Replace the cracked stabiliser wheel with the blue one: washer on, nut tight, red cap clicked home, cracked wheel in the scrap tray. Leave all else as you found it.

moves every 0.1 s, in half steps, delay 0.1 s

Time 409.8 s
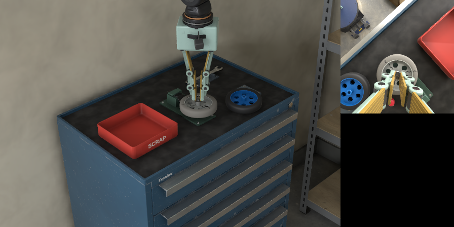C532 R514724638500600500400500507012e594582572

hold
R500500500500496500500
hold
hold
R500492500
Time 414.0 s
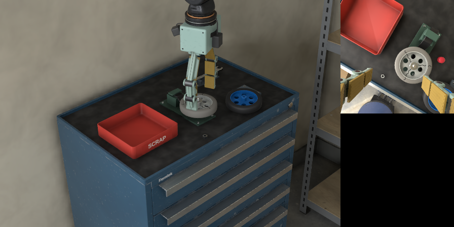C532 R515718626500600499550501586136e597575564

R494536552503572501500
R496554541503556501500
R496566525503534501500
R499558510503516501500
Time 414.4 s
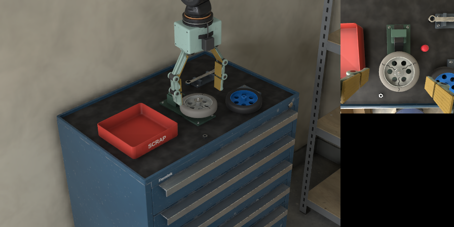C532 R514725637501600499587500550143e593583572

R502540503503504501466
R501518502
hold
R499500498
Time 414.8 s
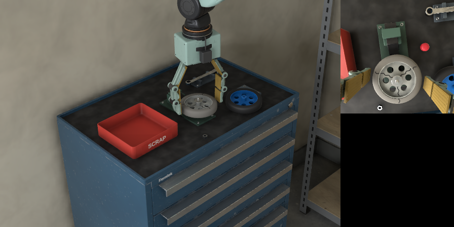C532 R514734638501600500590500543130e591587575

hold
hold
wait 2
R500486500
R500470500
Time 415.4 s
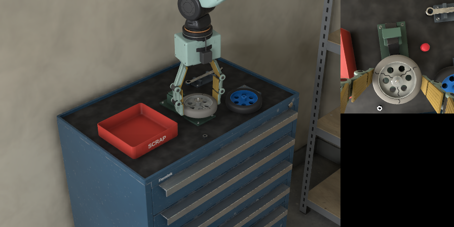C532 R514734638500600500590500544119e591587574

R500454500
R500450500
R496448498500502500500
R487452494500504500500
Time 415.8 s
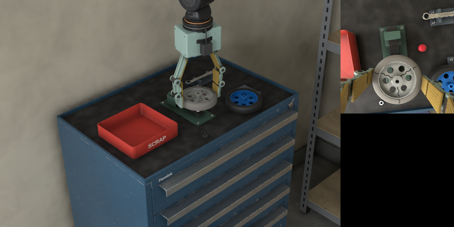C532 R514726638500600500590500544119e593583572

R459464478498512501500
R430480464499520498500
R413494454499524498500
R407500452500526500500
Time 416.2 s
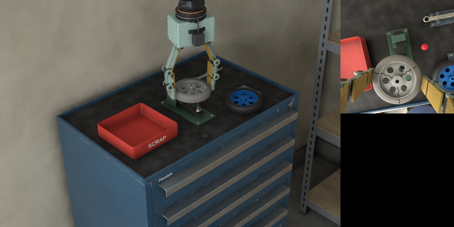C532 R506718634500600500593500535119e591583569

R407500452501528502500
R404500452500528504500
R404504452499528503500
R408506454499526503500
